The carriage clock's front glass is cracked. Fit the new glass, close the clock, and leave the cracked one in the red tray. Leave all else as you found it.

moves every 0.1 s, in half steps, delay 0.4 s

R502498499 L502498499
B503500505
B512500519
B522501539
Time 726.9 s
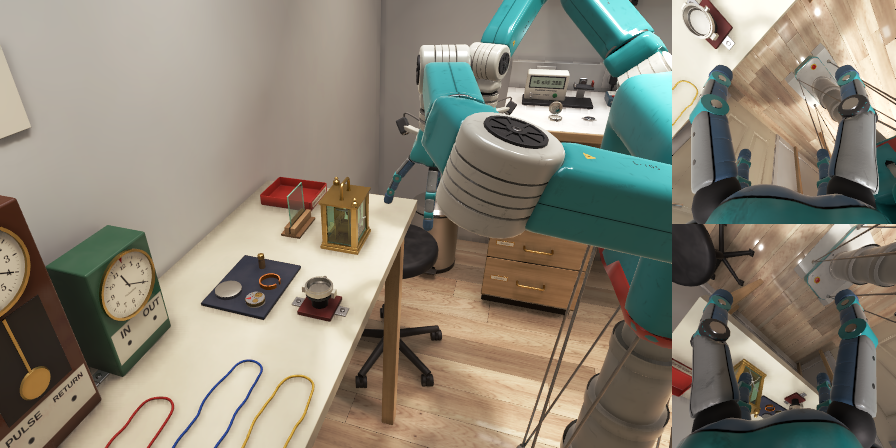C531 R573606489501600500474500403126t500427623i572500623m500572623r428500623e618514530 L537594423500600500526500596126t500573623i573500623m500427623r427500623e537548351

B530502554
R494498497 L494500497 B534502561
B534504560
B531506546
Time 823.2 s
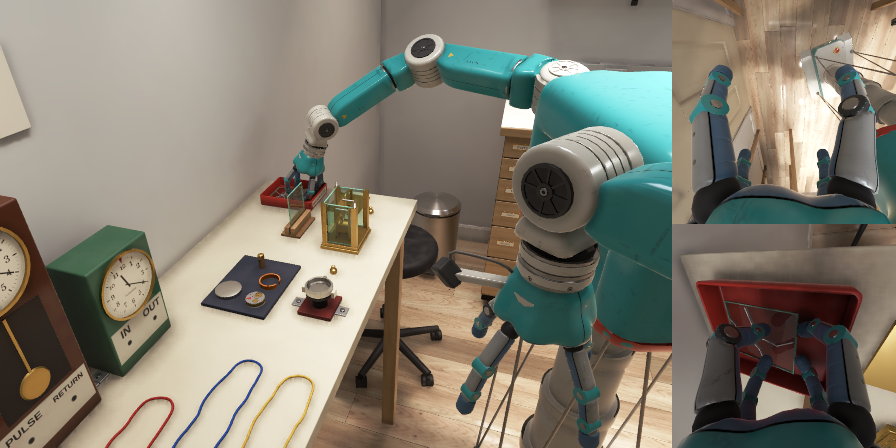C531 R471646538469594511540524411044t500471623i529500623m500528623r472500623e552562538 L544594330501600500460500592126t500573623i573500623m500427623r427500623e589544273

R501396479495502486500
R500388454492502483500
R500404422492500481500
R498436397492500481500
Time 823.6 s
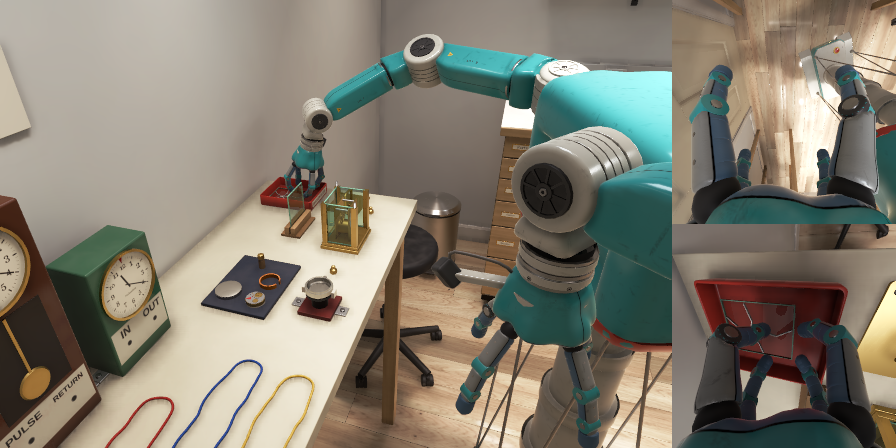C531 R472642538476597509541518411044t500471623i529500623m500528623r472500623e551560537 L544594331501600500460500592126t500573623i573500623m500427623r427500623e589544273

R498472380494500482500
R500498389495500484500
R499512414496500488500
R501512449
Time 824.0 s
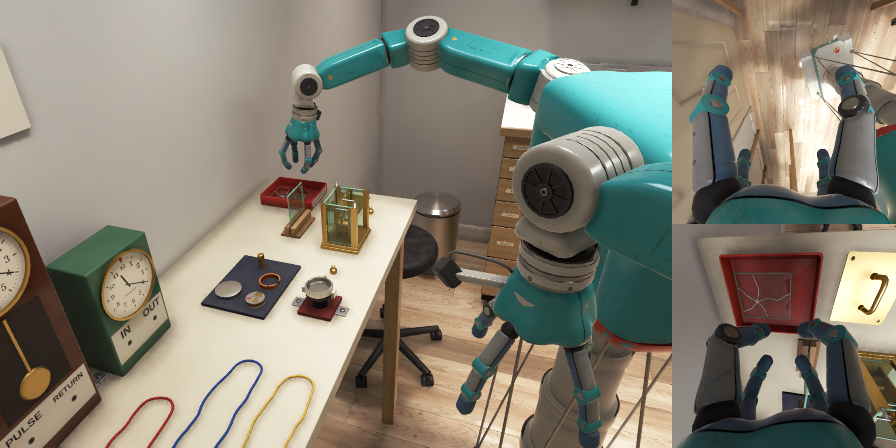C531 R472620528487599504542509410044t500471623i529500623m500528623r472500623e549550533 L544594331501600500460500592126t500573623i573500623m500427623r427500623e589544273

R502506480499500498500
hold
hold
hold
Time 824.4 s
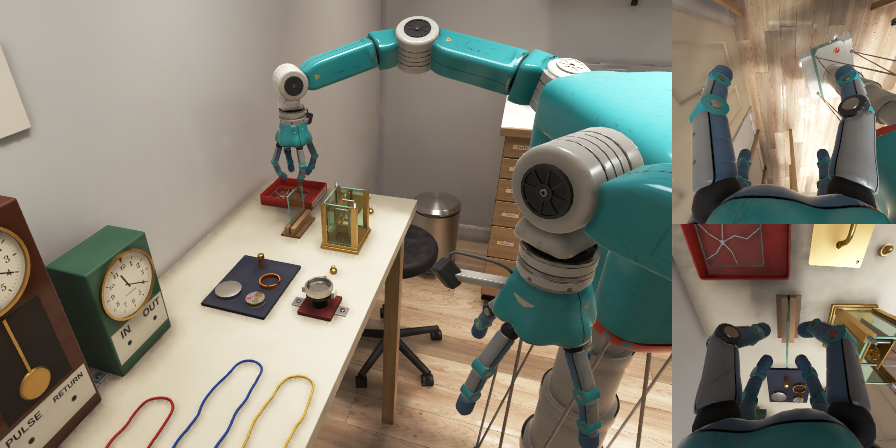C531 R472618505499600501543501410044t500471623i529500623m500528623r472500623e542550522 L544594330501600500460500592126t500573623i573500623m500427623r427500623e589544273

R499512498t500508500i491500500m500494500r508500500
R496528498t500511500i489500500r511500500
R499528498t500507500i494500500m500494500r505500500
R500518500t500505500i495500499m500494499r506500499
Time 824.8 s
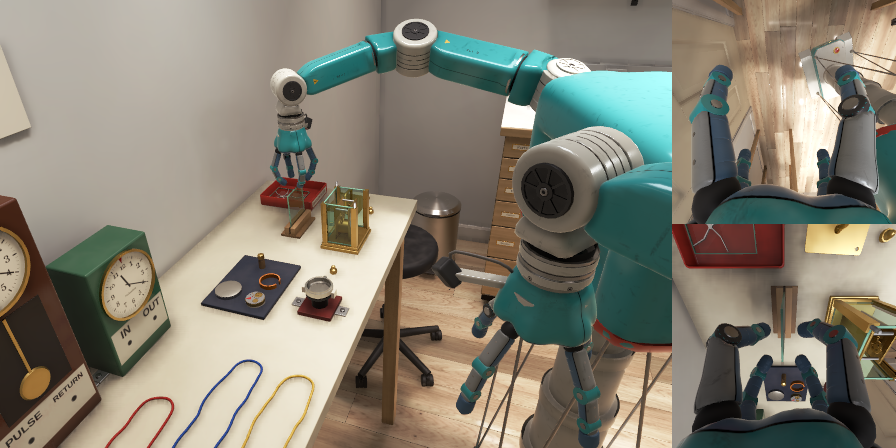C531 R472619502500600500543500410044t500471623i529500623m500528623r472500623e541550520 L544594330501600500460500592126t500573623i573500623m500427623r427500623e589544273

Rt500501500i497500499m500497499r502500499
R503500500t500504498i491500497m500493497r508500497
Rt500501500i498500500m500497500r502500500
Rt500504499i495500498m500495498r505500498
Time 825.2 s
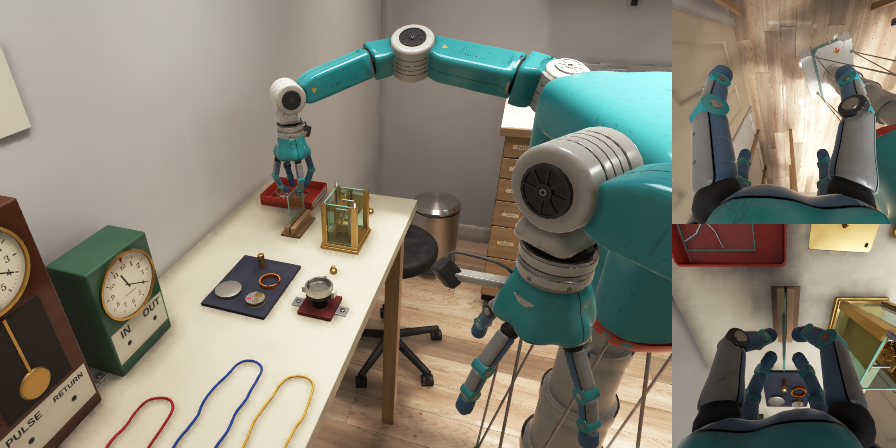C531 R471624502500600500543500410029t500480623i521500624m500523624r479500623e540553520 L544594330501600500460500592126t500573623i573500623m500427623r427500623e589544273

Rt500501501i499500501m500500501r500500501
Rt500503501i497500501m500497501r502500501
Rt500503501
Rt500504501i496500501m500497501r503500501
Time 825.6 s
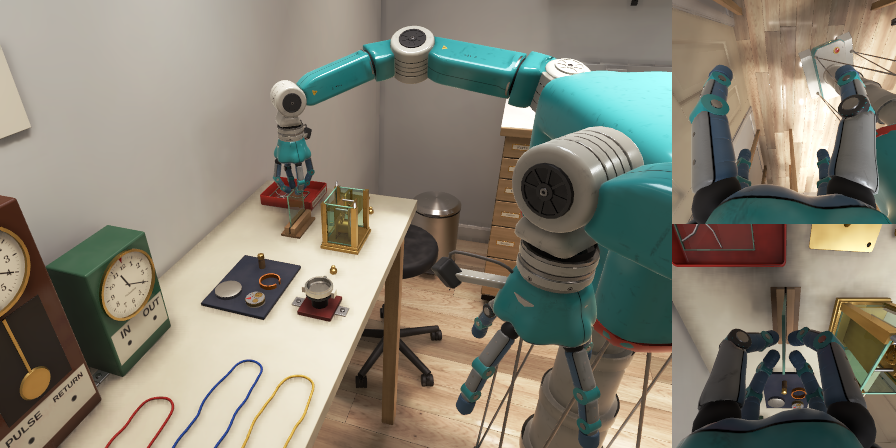C531 R471625502500600500543500410019t500484622i515500622m500517622r485500622e540554520 L544594330501600500460500592126t500573623i573500623m500427623r427500623e589544273

Rt500505500i495500500m500495500r504500500
Rt500506500i494500500m500495500r505500500
Rt500506500i494500500m500494500r505500500
Rt500501499i499500499m500495500r505500500
Rm500494500r505500500
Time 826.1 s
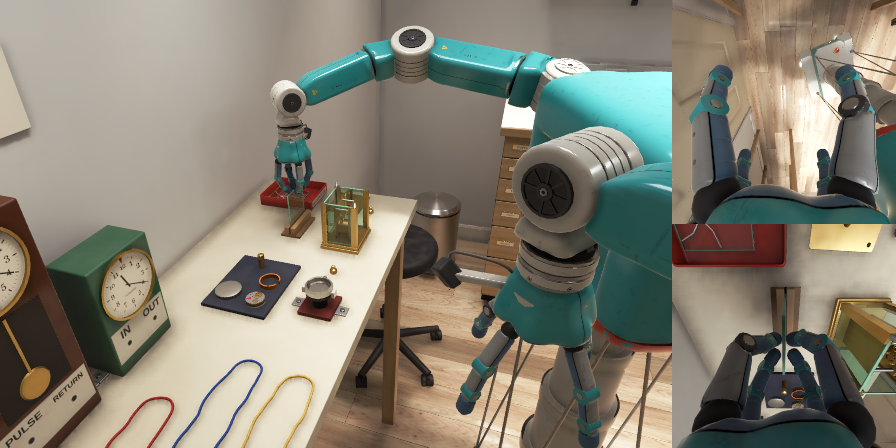C531 R471625502500600500543500410014t500488624i512500624m500515623r486500623e540554520 L544594330501600500460500592126t500573623i573500623m500427623r427500623e589544273

Rt500506497i492500496m500495497r505500497
Rt500512495i484500492m500488493r511500493
Rt500516491i478500487m500482487r518500487
Rt500516491i478500486m500481487r519500487
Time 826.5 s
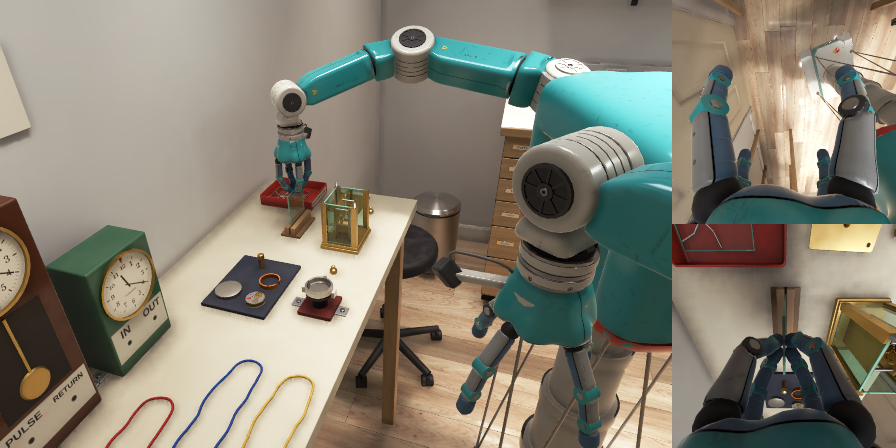C531 R471625502500600500543500410007t500490624i510500624m500510624r490500624e540554520 L544594330501600500460500592126t500573623i573500623m500427623r427500623e589544273

hold
Ri479500487
hold
hold
R502474499
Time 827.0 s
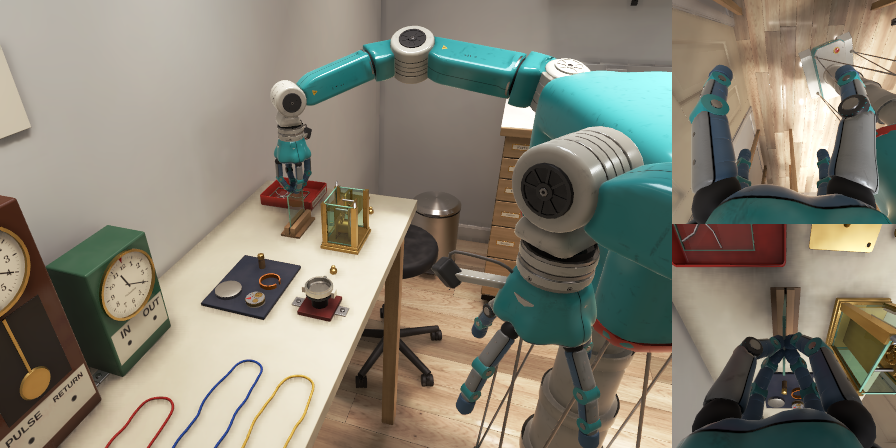C531 R471625502500600500543500410002t500493623i508500623m500508623r492500622e540554520 L544594330501600500460500592126t500573623i573500623m500427623r427500623e589544273

R502446499
R508416497500500500500
R520396490502500499500
R541390478503500498500
R563400466
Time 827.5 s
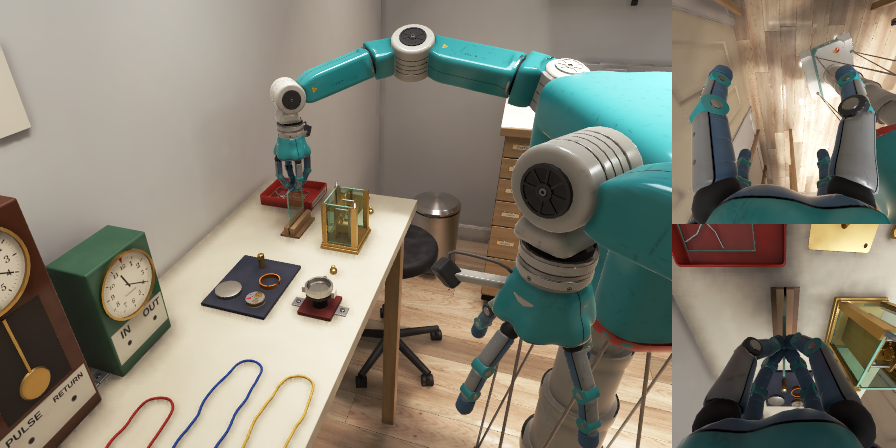C531 R471622502500600500543500410002t500493624i508500624m500508623r492500622e540553520 L544594331501600500460500592126t500573623i573500623m500427623r427500623e589544273

R587424455503500500500e549432530
R602450446504500499500i479499487m501482488r517499489
R610476442
R605494443502500496500
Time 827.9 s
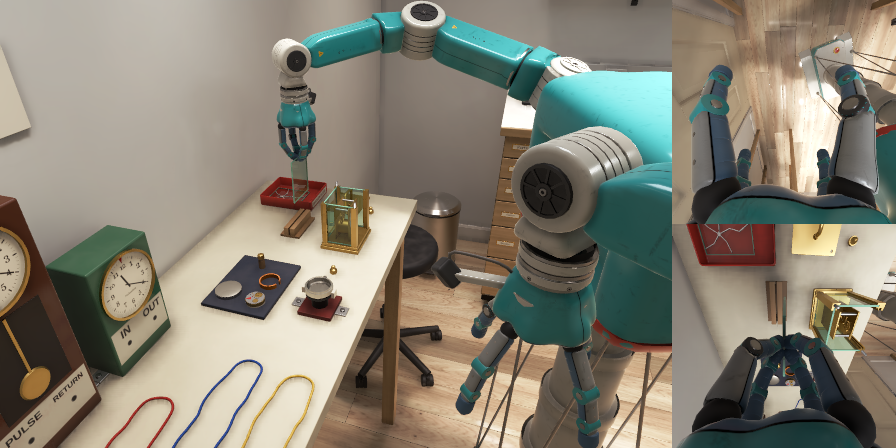C531 R475604499501600501543501410002t500493624i508500624m500508623r492500622e544542521 L544594330501600500460500592126t500573623i573500623m500427623r427500623e589544273

R586504454
R560508466i479499487m501482488r517499489
R532506483i479499487m501482488r517499489
R511502494500500500500i479499487m501482488r517499489
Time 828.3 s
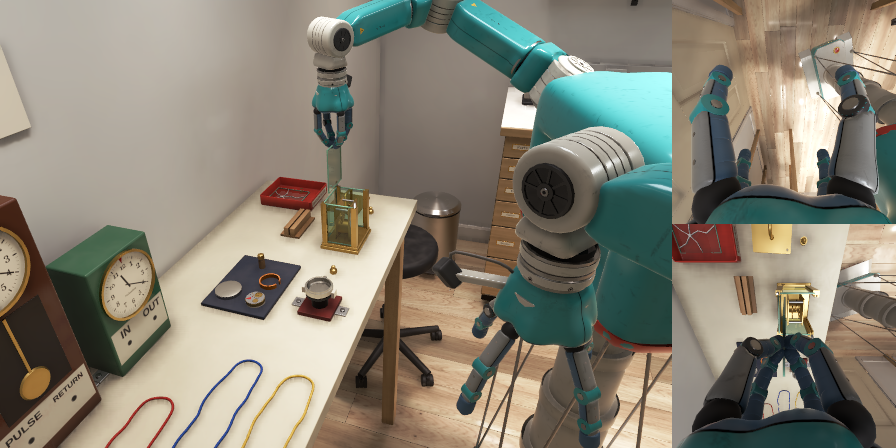C531 R499592487501600504543504410002t500493624i508500624m500508623r492500622e555530528 L545594330501600500460500592126t500573623i573500623m500427623r427500623e589544273

Ri479499487m501482488r517499489
Ri479499487m501482488r517499489
R501498502i479499486m501482488r517499488
Ri479498486m501482488r517498489
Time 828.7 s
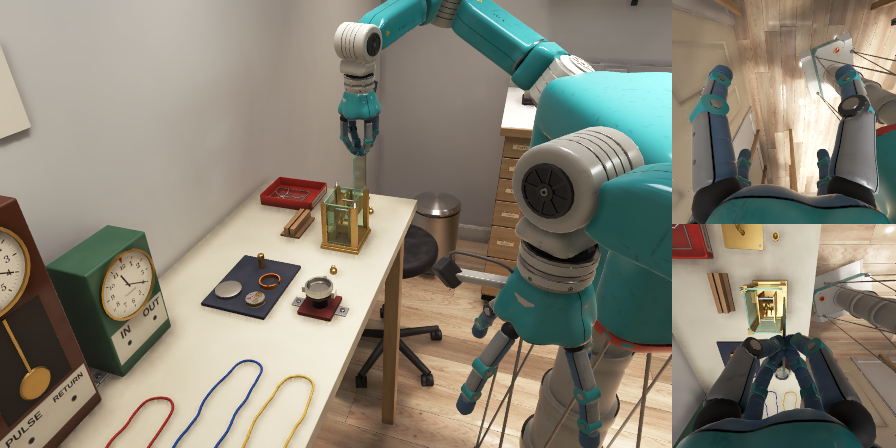C531 R510594481502600505543504410002t500493624i508500624m500508623r492500622e559527531 L544594330501600500460500592126t500573623i573500623m500427623r427500623e589544273

Ri479498486m501482488r517498489
Ri479498486m501482488r517498489
R502498499502500499500i479498486m501482488r517498489
R501496502506500498500i479498486m501482488r517498489
R501496504510500497500i479498486m501482488r517498489
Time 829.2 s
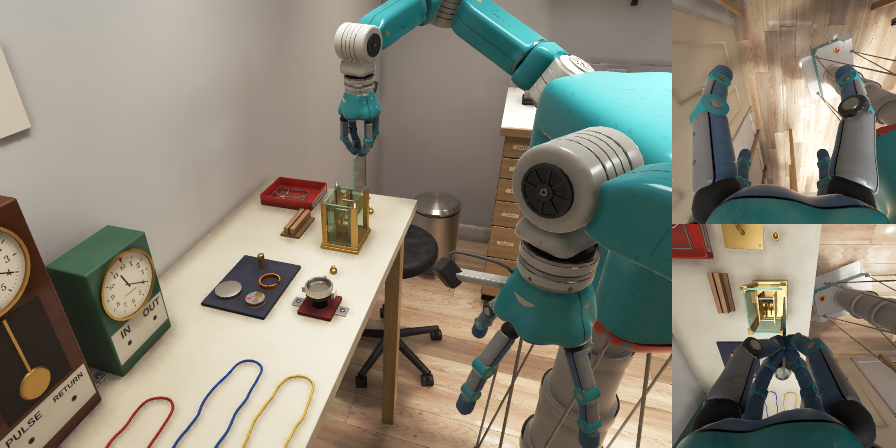C531 R510594481502600505543504410002t500493624i508500624m500508623r492500622e559527531 L544594330501600500460500592126t500573623i573500623m500427623r427500623e589544273

R501504504509500498500i479498486m501482488r517498489
R501510502i479498486m501482488r517498489
R503510500i479498486m501482488r517498489
R503506500i479498486m501482488r517498489
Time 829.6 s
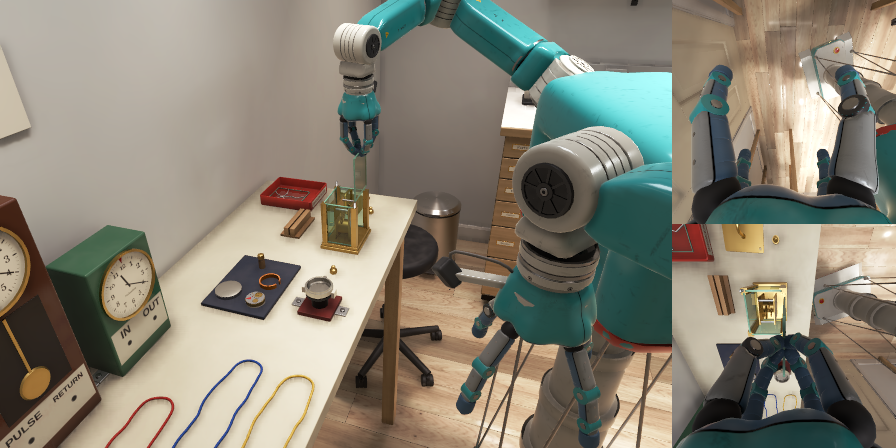C531 R510594482503600508543506410002t500493624i508500624m500508623r492500622e558527530 L544594331501600500460500592126t500573623i573500623m500427623r427500623e589544273

R502502499i479498486m501482488r517498489
Ri479498486m501482488r517498489
Ri479498486m501482488r517498489
R501498502i479498486m501482488r517498489
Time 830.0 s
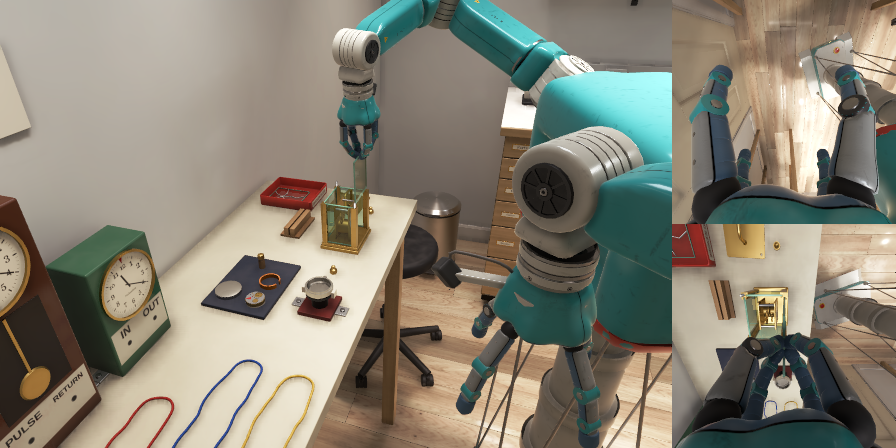C531 R510596482503599511543508410002t500493624i508500624m500508623r492500622e557527529 L544594331501600500460500592126t500573623i573500623m500427623r427500623e589544273

Ri479498486m501482488r517498489
Ri479498486m502482488r517498489
Ri479498486m502482488r517498489
Ri479497486m502482488r517497489
Ri479497486m502482488r517497489
R502496499i479497486m502482488r517497489
R503496498501498502500i479497486m502482488r517497489
R503498498i479497486m502482488r517497489
R502500499500500500500i479497486m502482488r517497489
R500502500i479497486m502482488r517497489
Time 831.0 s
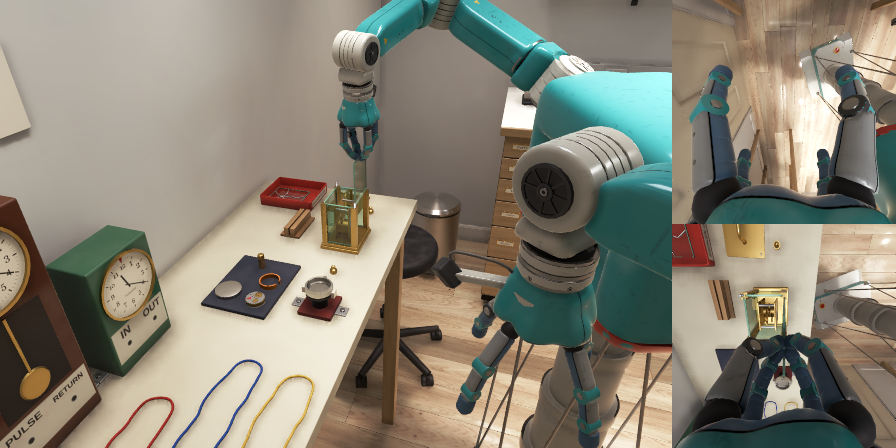C531 R510597482503599511543508410002t500493624i508500624m500508623r492500622e557528529 L544594330501600500460500592126t500573623i573500623m500427623r427500623e589544273

R500502500i479497486m502482488r517497489
R502500499i479497486m502482488r517497489
R502498496i479497486m502482488r517497489
R502500499498500501500i479497486m502482488r517497489
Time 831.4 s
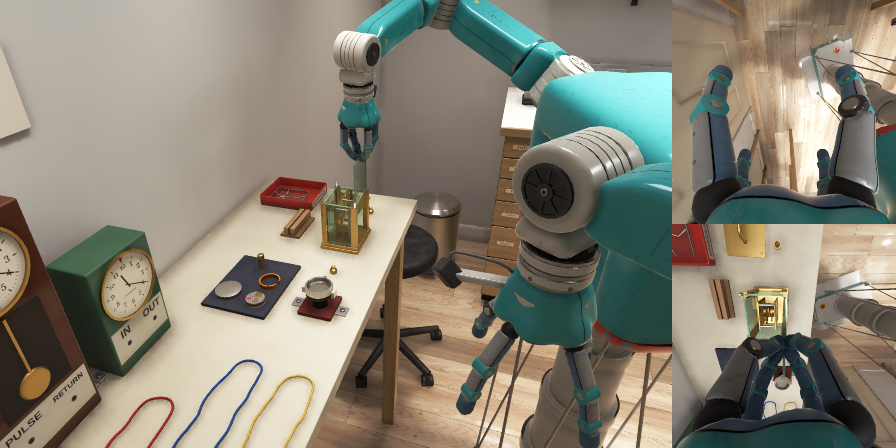C531 R510597482503599511543509410002t500493624i508500624m500508623r492500622e556528529 L544594330501600500460500592126t500573623i573500623m500427623r427500623e589544273

R501502502i479497486m502482488r517497489
R502502503498500501500i479497486m502482488r517497489
R504502502498500501500i479497486m502482488r517497489
Ri479497486m502483488r517497489
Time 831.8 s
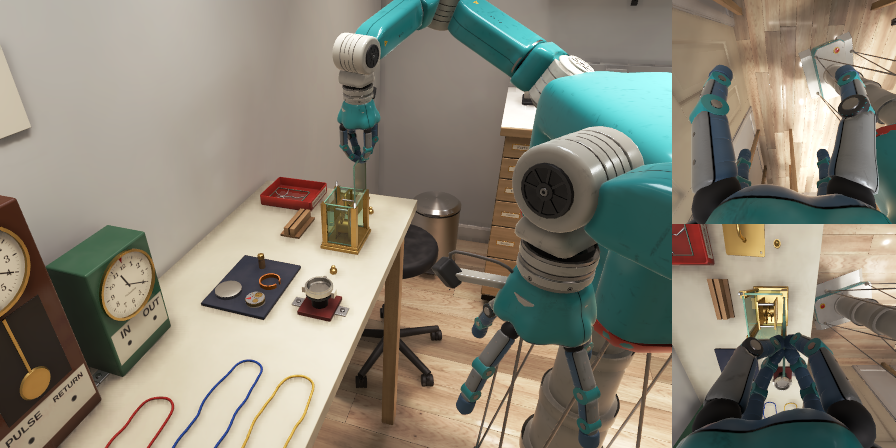C531 R510598482503599511543509410002t500493624i508500624m500508623r492500622e556528528 L544594330501600500460500592126t500573623i573500623m500427623r427500623e589544273

Ri479497486m502483488r517497489
Ri479497486m502483488r517497489
Rt501515491i479497486m502483489r516497490
R501500502498500501500t501515491i479497486m502483489r516497490
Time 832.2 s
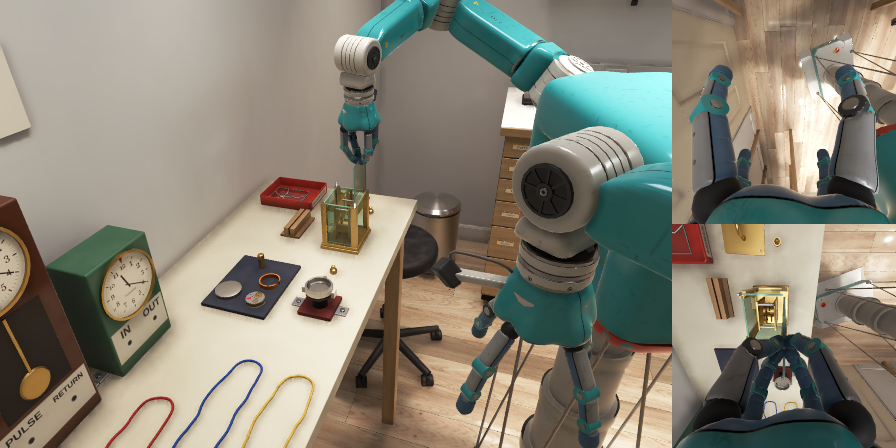C531 R510599482502600510543508410002t500493624i508500624m500508623r492500622e556528529 L544594330501600500460500592126t500573623i573500623m500427623r427500623e589544273

R502512503496500501500t501515491i479497486m502483489r516497490
R503528508494500502500i479497486m502483489r517497489e503508510
R502542506i479497486m502483489r517497489
R502550503498500501500i479497486m502483489r516497489
R503554500i479497486m502483489r516497489
R502554499i479497486m502483489r516497489
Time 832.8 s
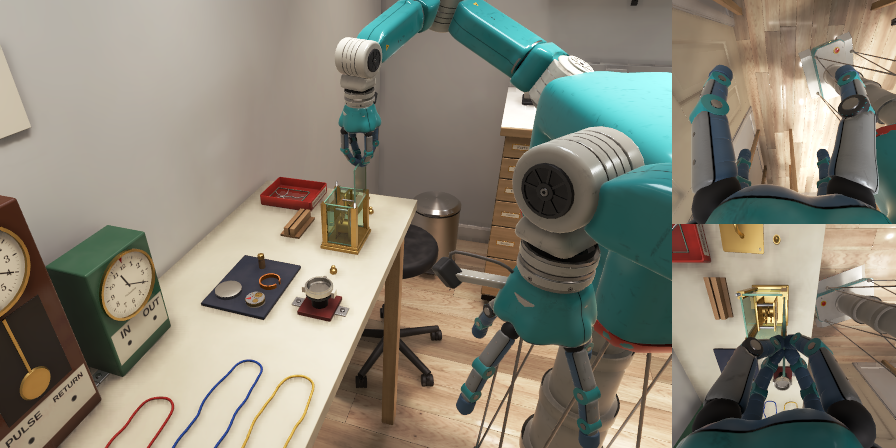C531 R510601482502600507543506410002t500493624i508500624m500508622r492500622e557529530 L544594330501600500460500592126t500573623i573500623m500427623r427500623e589544273

R502552499t501515491i479497486m502483489r516497490
R502548499i479497486m502483489r516497490
R503534500i479497486m502483489r516497490
R503518500i479497486m502483490r516497490
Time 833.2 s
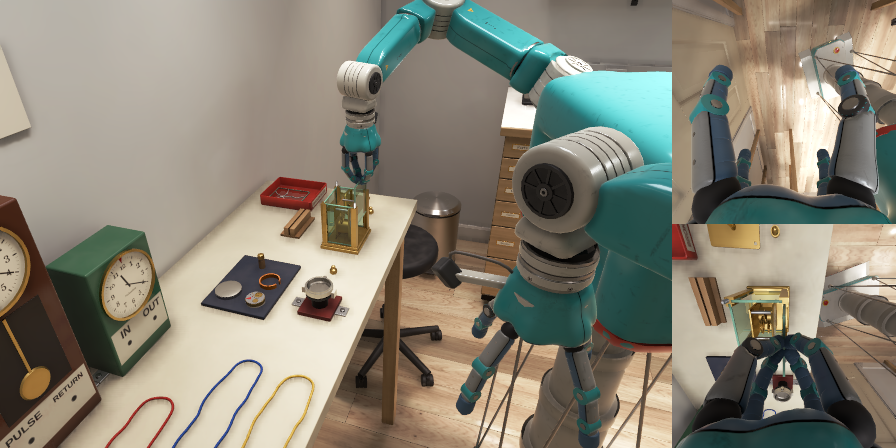C531 R510611483501600506543505410002t500493624i508500624m500508622r492500622e555533531 L544594330501600500460500592126t500573623i573500623m500427623r427500623e589544273

R502506499i479497486m502483490r516497490
Ri479497486m502483490r516497490
Rt501515490i479497486m502483489r516496490
Rt501515490i479497486m502483489r516496490
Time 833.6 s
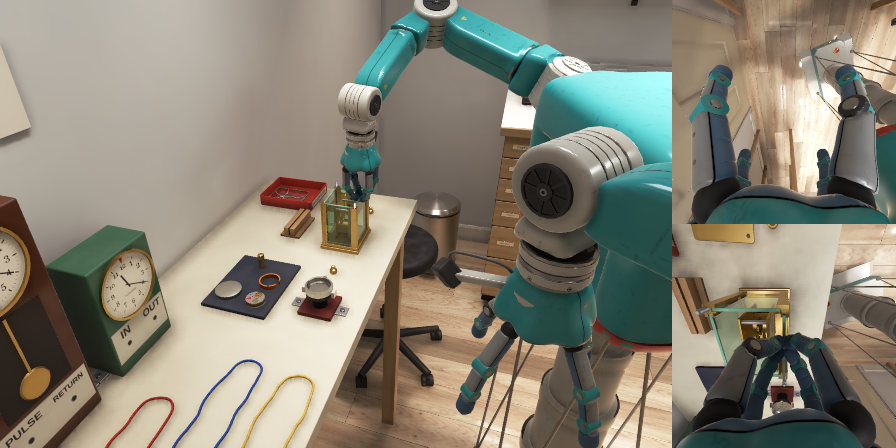C531 R510622483501600506543505410002t500493624i508500624m500508622r492500622e552538531 L544594331501600500460500592126t500573623i573500623m500427623r427500623e589544273

Rt501512493i484498490m502487492r512498493
Rt500504498i494499497m501495498r504499498
Rt500499500i501500500m500501500r499500500
Rt500498500i502500500m500502500r498500500
Rt500497500i503500500m500503500r497500500
Rt500496500i504500500m500504500r496500500
Rt500493499i507500499m500507500r492500500
hold
Rt500497499i503500499m500503500r497500500
Ri501500500
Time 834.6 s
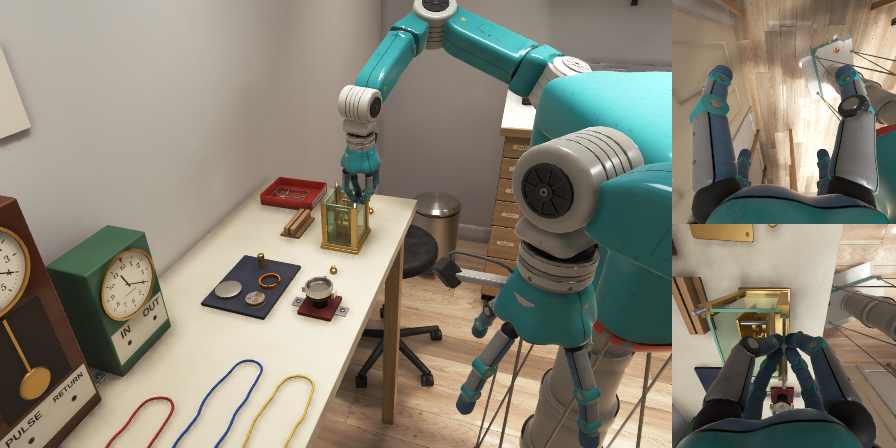C531 R510623483501600506543505410007t500490624i510500624m500510623r490500623e552538530 L544594330501600500460500592126t500573623i573500623m500427623r427500623e589544273

R501492502t500501500
R501474502
R501454504
R498456530498500501500
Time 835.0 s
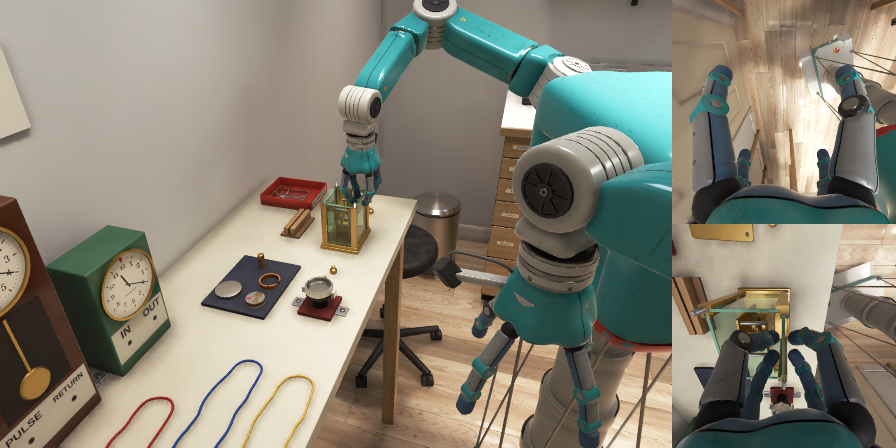C531 R510623483501600506543505410019t500484623i515500623m500516623r483500623e552538530 L544594330501600500460500592126t500573623i573500623m500427623r427500623e589544273

R492474565497502500500
R487500597497502500500e540508545
R484524616496502501500e541518546
R485540621496504501500
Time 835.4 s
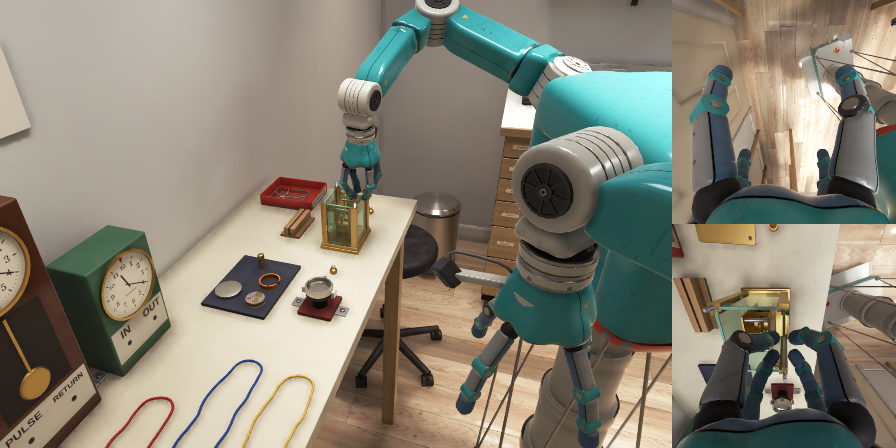C531 R510618483501600506543505410019t500484623i516500623m500516623r484500623e553536531 L544594330501600500460500592126t500573623i573500623m500427623r427500623e589544273

R485548618
R486558609498504501500
R488562595497504502500
R492552565
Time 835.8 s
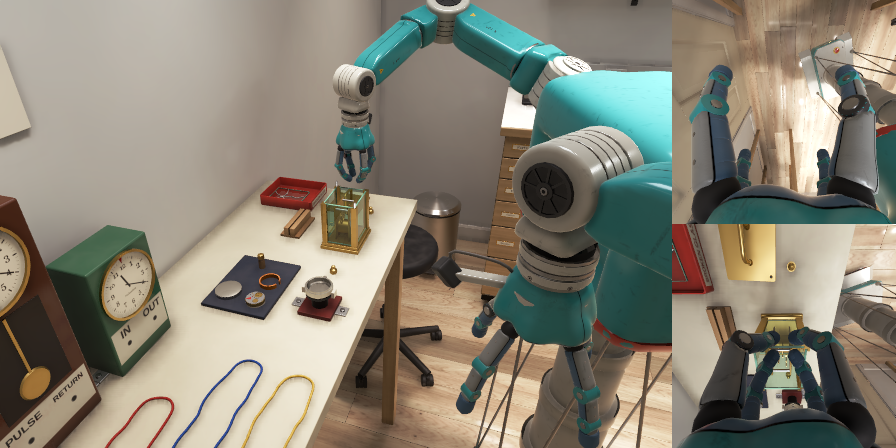C531 R508617499501600504542503409018t500484623i516500623m500516623r484500623e562538540 L544594331501600500460500592126t500573623i573500623m500427623r427500623e589544273

R496538534
R499520511
hold
R502498499
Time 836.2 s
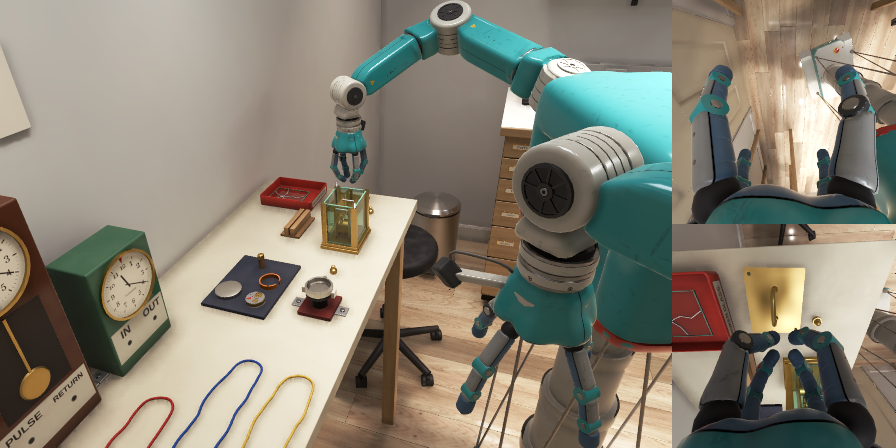C531 R504630526501600500539500408018t500484623i516500623m500516623r484500623e566546547 L544594331501600500460500592126t500573623i573500623m500427623r427500623e589544273

hold
hold
hold
R502516499t500497500i503500500m500503500r498500500
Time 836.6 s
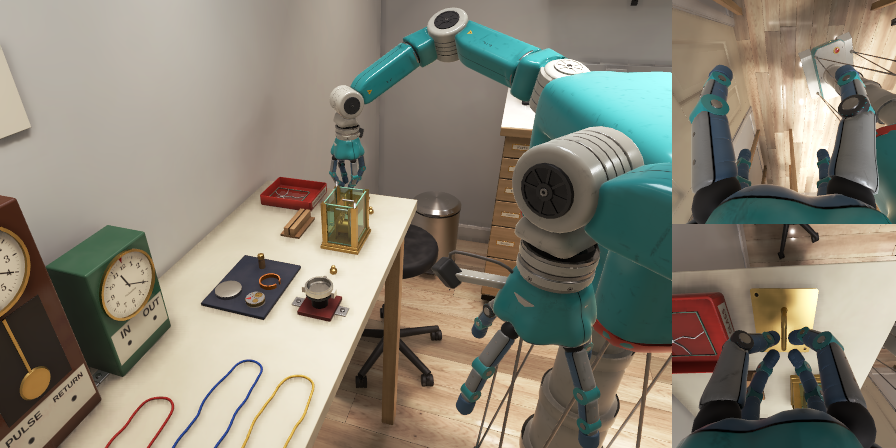C531 R503636530500600500539500408018t500484623i516500623m500516623r484500623e565549547 L544594330501600500460500592126t500573623i573500623m500427623r427500623e589544273

R502534499
R500534500
R501526502m500501500
R502512499
R503502500
hold
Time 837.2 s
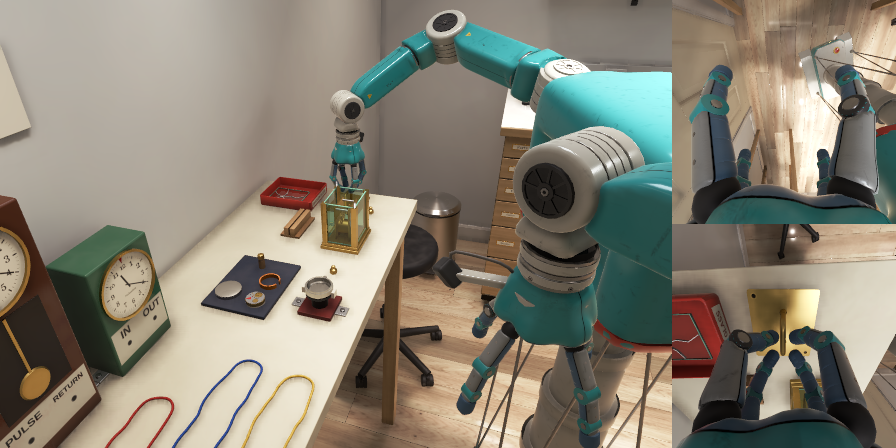C531 R503640530500600500539500408022t500482623i517500623m500518623r483500623e564550547 L545594330501600500460500592126t500573623i573500623m500427623r427500623e589544273

hold
R500500500t500504500i495500500m500495500r504500500
R502504499
R502504499t500504500i495500500m500495500
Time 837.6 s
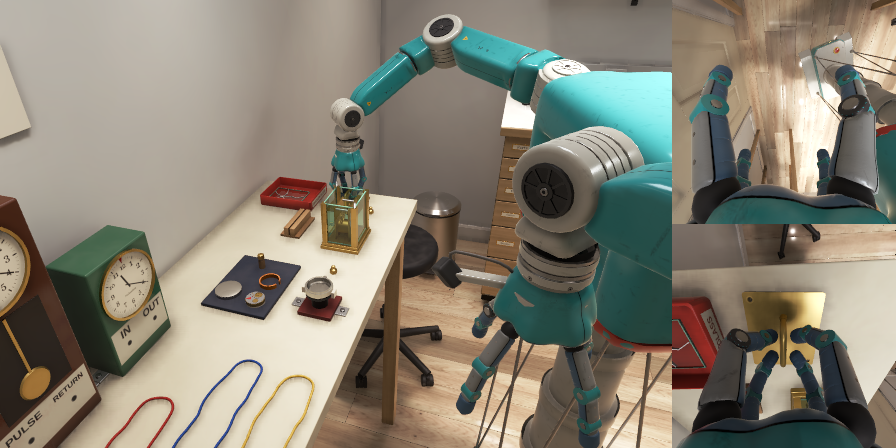C531 R503644530500600500539500408024t500482623i519500623m500519623r482500623e563552547 L544594330501600500460500592126t500573623i573500623m500427623r427500623e589544273

Rt500504500i495500500m500495500r504500500
Rt500504500i495500500m500495500r504500500
Rt500504500i495500500m500495500r504500500
Rt500504500i494500500m500494500r504500500
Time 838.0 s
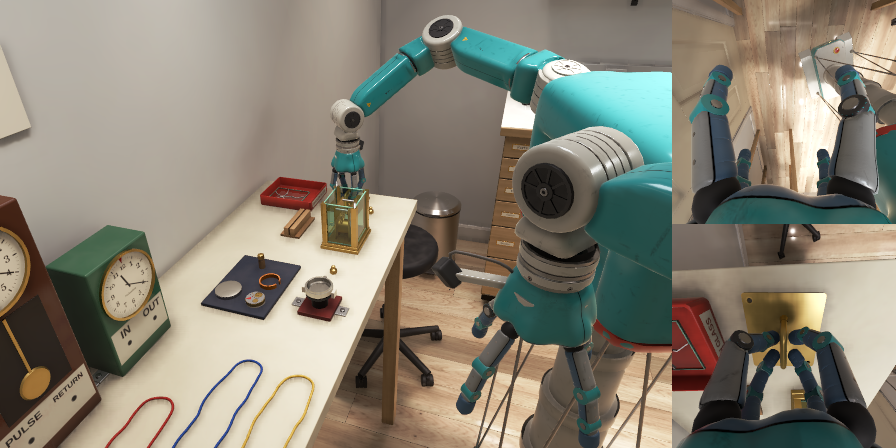C531 R503644530500600500539500408019t500484623i516500623m500516623r484500623e563553546 L544594330501600500460500592126t500573623i573500623m500427623r427500623e589544273

R500492500t500504500i494500499m500494499r504500500
R502476499t500504500i494500499m500494499r504500500
R502456499i494500499m500495499r505500500e511474501
R502430496t500502499i497500498m500497498r501500499
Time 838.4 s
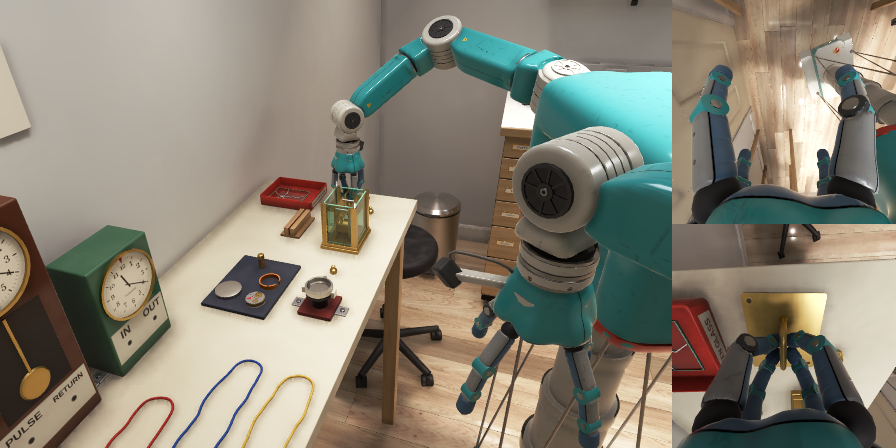C531 R503645530500600500539500408007t500489623i510500624m500510623r489500623e563553546 L544594330501600500460500592126t500573623i573500623m500427623r427500623e589544273

R500410490500498500500t500506496i489500494m500490494r509500495
R501400482t500512492i482500488m500482488r516500489
R501398472500498500500t500514491i478500485m500479486r519500487
R501404456
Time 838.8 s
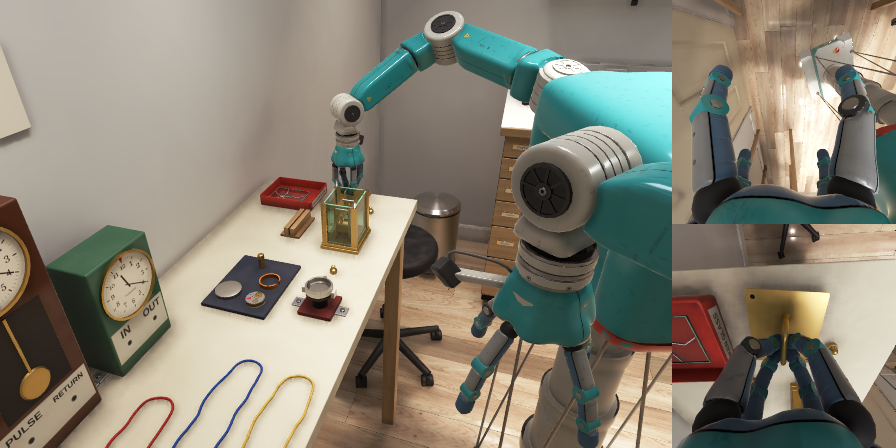C531 R503639530500600500539500408004t500491624i508500625m500508625r491500624e564550547 L544594331501600500460500592126t500573623i573500623m500427623r427500623e589544273

R499416440500498500500
R498434423t500499500i498500499m500499499r499500501
R497452411499498498500t500504498i490500495m500491495r506500497e475470468
R498474403t500509494i483500489m500484490r513500492
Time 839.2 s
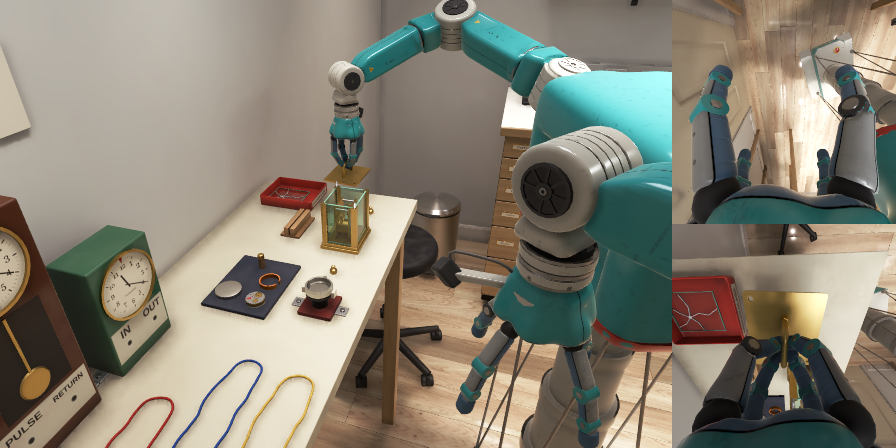C531 R503618525500600500540500408000t500494622i506500623m500505623r494500621e568542547 L544594331501600500460500592126t500573623i573500623m500427623r427500623e589544273

R497492401498498501500t500513493i479500486m500480487r517500489
R497506408t500512493
R500512422500498500500
R500514442
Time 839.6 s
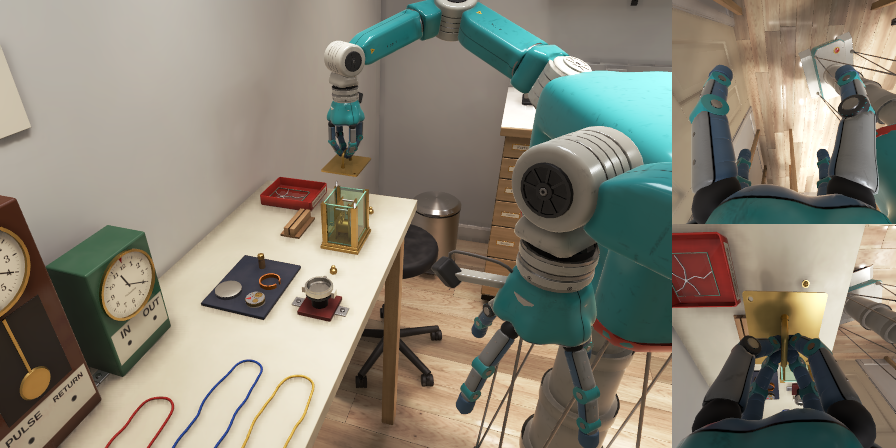C531 R502606508500600500542500409000t500492622i507500624m500506623r493500622e565536542 L544594331501600500460500592126t500573623i573500623m500427623r427500623e589544273

R499510460
R500504480
R502500493
hold
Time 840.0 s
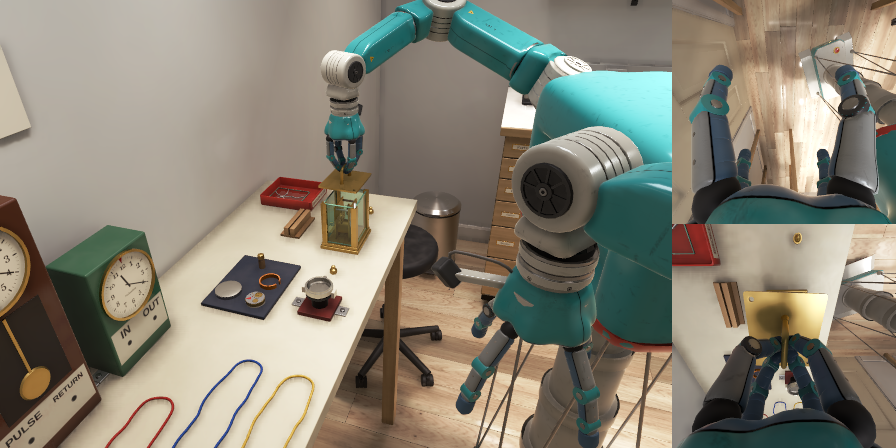C531 R502608491500600500543500410000t500493622i506500623m500505622r495500621e557535534 L544594331501600500460500592126t500573623i573500623m500427623r427500623e589544273

hold
hold
R501498502500496500500
R498502501500492500500
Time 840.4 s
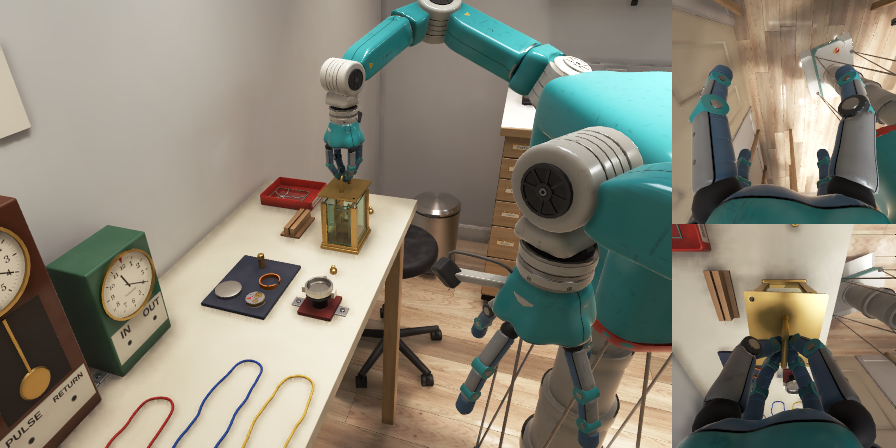C531 R502611485500600500543500410000t500493622i506500623m500505622r495500621e554535531 L544594331501600500460500592126t500573623i573500623m500427623r427500623e589544273

R500504500
R502504499
R503504500
R503506500
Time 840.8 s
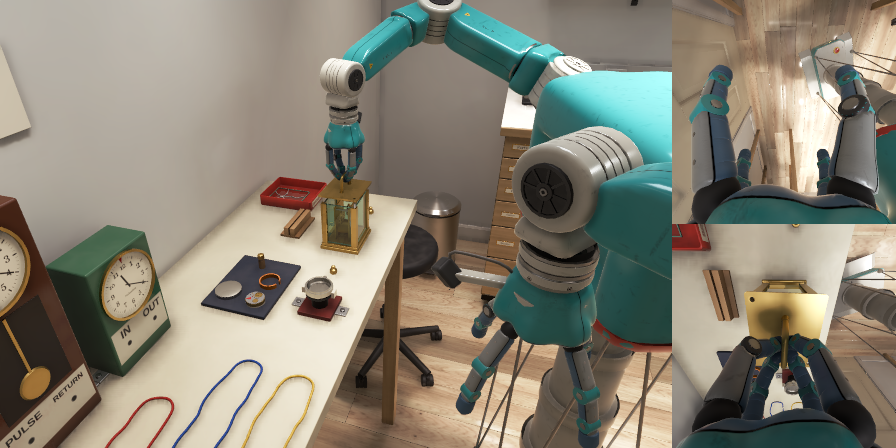C531 R501611485500600500545500410000t500493622i506500623m500505622r495500621e554536531 L544594330501600500460500592126t500573623i573500623m500427623r427500623e589544273

R503506500
R503506500
R502506499
R502504499
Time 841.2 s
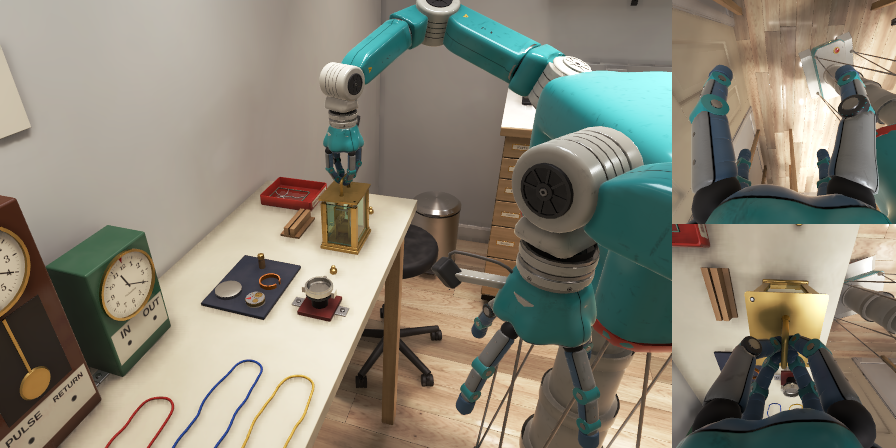C531 R501613485500600500546500411000t500493622i506500623m500505622r495500621e553537531 L544594330501600500460500592126t500573623i573500623m500427623r427500623e589544273

hold
hold
R501500502t500508495i486500490m500487491r511500493
Rt500502499i496500497m500497498r502500499
